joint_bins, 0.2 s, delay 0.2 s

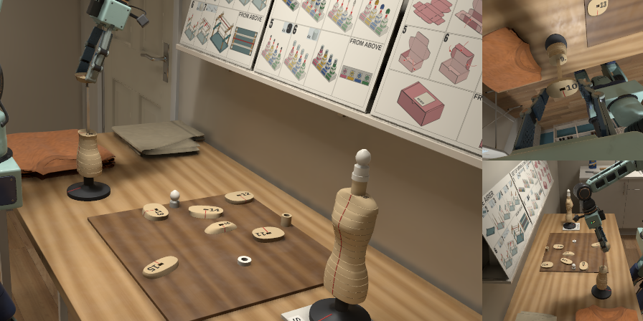R joints -56 21 -32 96 20 88 19, 338 242 327, -38 1 -93, -2 -100 0, 70. Torso joints 393. Base. Camera -115 -1189 634, 51 79 -33, 85 -52 7

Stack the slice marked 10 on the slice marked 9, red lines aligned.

128 129 128 130 128 125 127 121 128 128 128 128
